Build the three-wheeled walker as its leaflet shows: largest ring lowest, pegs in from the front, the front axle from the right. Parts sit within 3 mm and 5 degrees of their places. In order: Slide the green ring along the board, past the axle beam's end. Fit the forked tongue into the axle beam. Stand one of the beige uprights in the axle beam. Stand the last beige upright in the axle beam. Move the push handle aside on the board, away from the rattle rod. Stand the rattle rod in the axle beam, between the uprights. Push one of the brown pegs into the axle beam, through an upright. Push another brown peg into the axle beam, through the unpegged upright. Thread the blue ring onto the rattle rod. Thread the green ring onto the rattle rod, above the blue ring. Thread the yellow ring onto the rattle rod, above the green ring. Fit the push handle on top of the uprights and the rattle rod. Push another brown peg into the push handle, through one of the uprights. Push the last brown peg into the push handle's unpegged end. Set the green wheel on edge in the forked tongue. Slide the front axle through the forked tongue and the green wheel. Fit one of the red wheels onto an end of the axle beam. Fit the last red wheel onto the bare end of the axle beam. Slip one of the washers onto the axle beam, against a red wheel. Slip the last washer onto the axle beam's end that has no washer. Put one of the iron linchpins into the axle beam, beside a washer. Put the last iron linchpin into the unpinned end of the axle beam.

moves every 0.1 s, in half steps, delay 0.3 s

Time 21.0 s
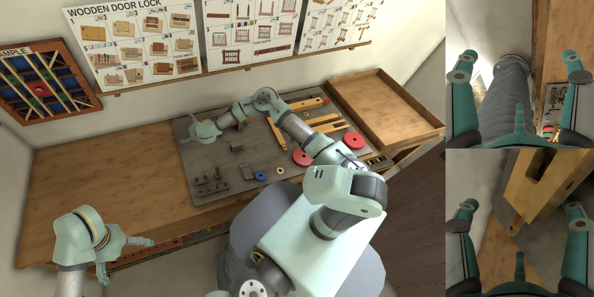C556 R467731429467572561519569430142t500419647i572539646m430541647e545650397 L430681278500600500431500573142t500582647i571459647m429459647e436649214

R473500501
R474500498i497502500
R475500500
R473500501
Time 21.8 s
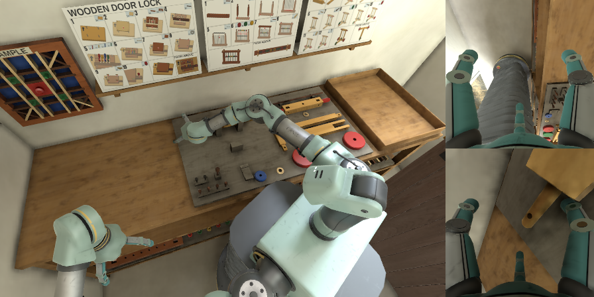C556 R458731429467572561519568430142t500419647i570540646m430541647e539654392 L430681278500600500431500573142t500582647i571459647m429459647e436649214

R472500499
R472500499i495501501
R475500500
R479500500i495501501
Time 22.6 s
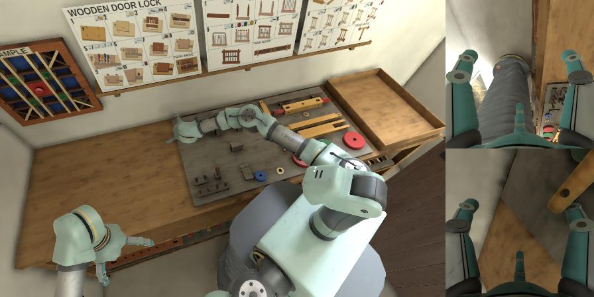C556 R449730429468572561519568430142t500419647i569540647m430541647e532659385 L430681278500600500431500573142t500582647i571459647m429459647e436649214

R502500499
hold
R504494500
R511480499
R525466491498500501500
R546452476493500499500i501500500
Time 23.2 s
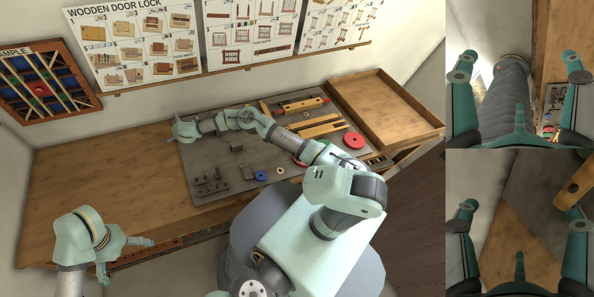C556 R448730429467572561519569430142t500419647i570541647m430541647e532659385 L430681278500600500431500573142t500582647i571459647m429459647e436649214

R572450457486500496500i502498499
R594454439481500494500i503498499e563414551
R609454431477498490500
R617452431473496487500
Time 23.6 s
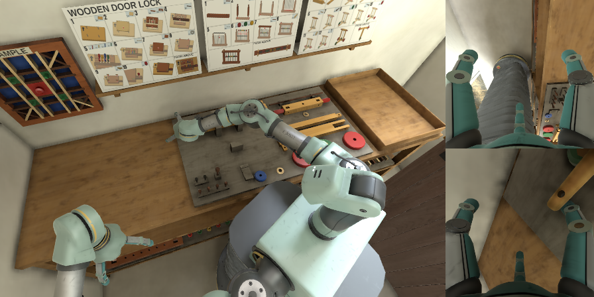C556 R453725427468574559519566428142t500419647i568541647m430541647e537651391 L430681278500600500431500573142t500582647i571459647m429459647e436649214

R620440441469492485500
R620430453467488484500
R617418465466484482500
R615412478465482480500
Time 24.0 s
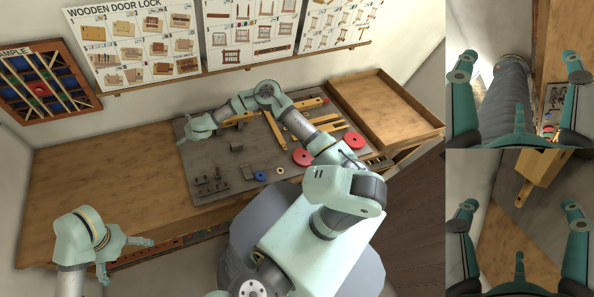C556 R471718416471583548524555420142t500419647i570540646m430541647e550637399 L430681278500600500431500572142t500582647i571459647m429459647e436649214

R616408488466478479500
R617408495467474477500
R620412496469470476500
R622418495470468473500
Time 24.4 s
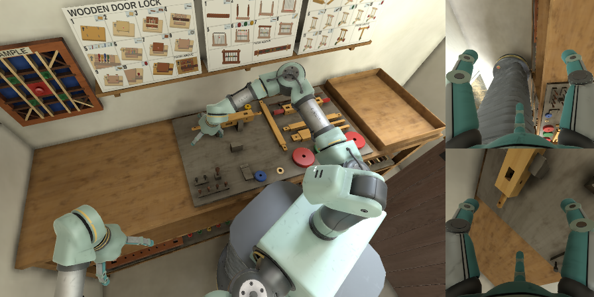C556 R489705411476592530536537415142t500419647i570540646m430541647e568626405 L431681278500600500431500573142t500582647i571459647m429459647e436649214

R625428488474468473500
R630442481476466472500
R623456476480468475500
R605470476483474477500e560476493
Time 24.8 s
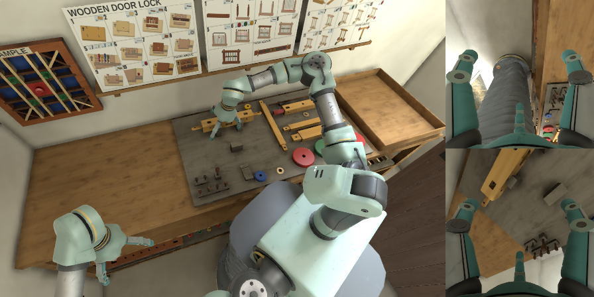C556 R508693410486598512554518418142t500419647i570540646m430541647e585618407 L430681278500600500431500573142t500582647i571459647m429459647e436649214

R576482480489482483500e537482494
R543490487
hold
hold
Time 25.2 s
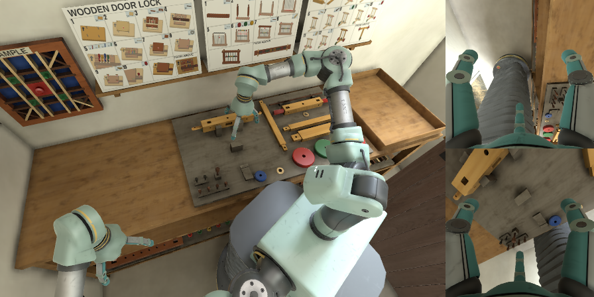C556 R526687406497600502567503426142t500419647i570540646m430541647e597614406 L431681278500600500431500572142t500582647i571459647m429459647e436649214

hold
hold
hold
B500501496
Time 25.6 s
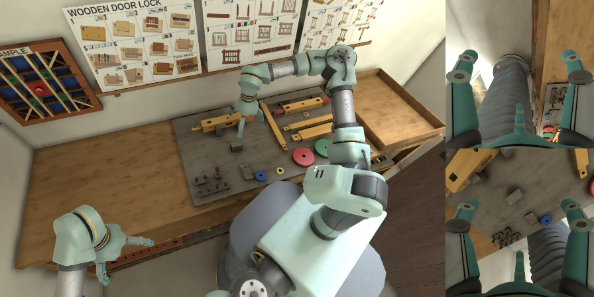C556 R528687405499600500568501427142t500419647i570540646m430541647e598613406 L430681278500600500431500573142t500582647i571459647m429459647e436649214

B499503490
B499504482
B499506474
B498508466
B497510459
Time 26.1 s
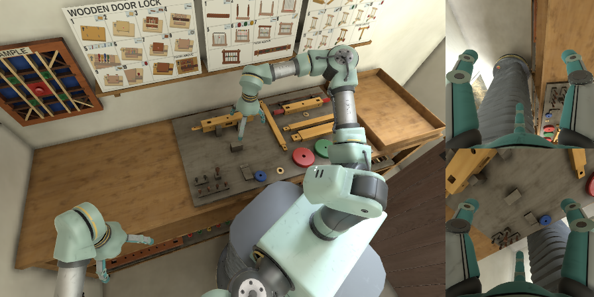C556 R531687405499600500566501425142t500419647i570540646m430541647e600613404 L430681281500600500433500574142t500582647i571459647m429459647e434649216

B497511452
B497513446
B497515439
B497516434
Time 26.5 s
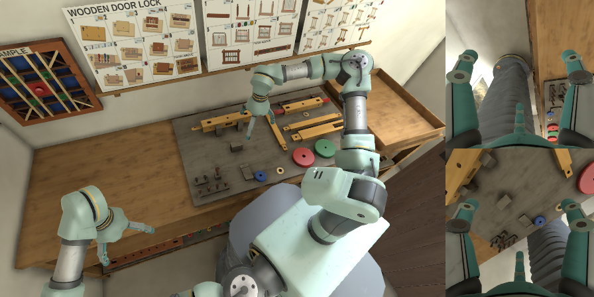C556 R543687405499600500558501418142t500419647i570540646m430541647e612613396 L429681293500600500442500581142t500582647i571459647m429459647e426649228

B497517429
B496518425
R504498498 B496519420
B496520417
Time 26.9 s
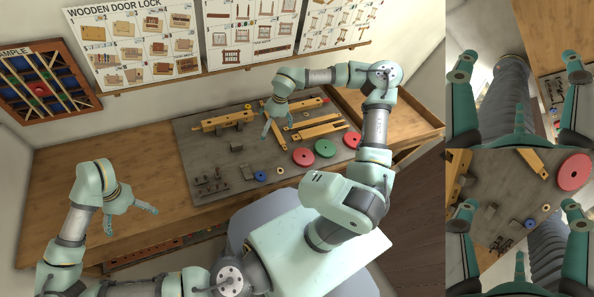C556 R563687402499600500541501409142t500419647i570540646m430541647e629613381 L430681313500600500458500591142t500582647i571459647m429459647e415649250

B496521414
B496521413
B496521412
B496521411
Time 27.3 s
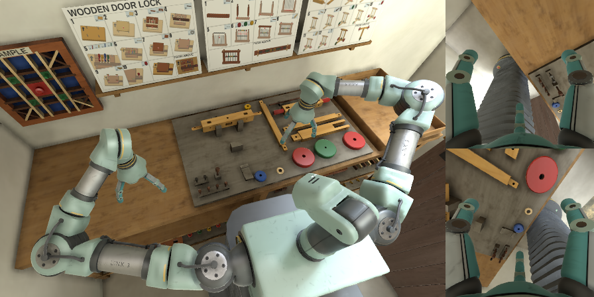C556 R587687393499600501519501402142t500419647i570540646m430541647e646613357 L437681338500600500480500598142t500582647i571459647m429459647e407649280

B496522411
B496521413
B496521415
B497520417
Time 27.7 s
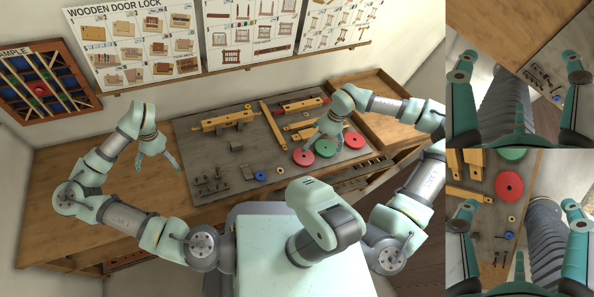C556 R609687378500600501494501400142t500419647i570540646m430541647e658613327 L450681362500600500506500600142t500582647i571459647m429459647e407649313

B497519420
B497518423
B496517428
B496516433
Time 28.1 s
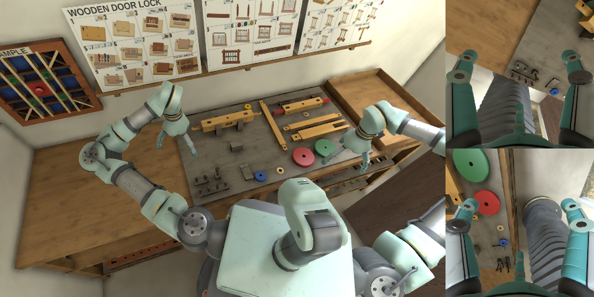C556 R626687358500600501470501405142t500419647i570540646m430541647e661613298 L468681381500600500529500596142t500582647i571459647m429459647e414649344

B497515439
B497514444
B497512451
B498510458
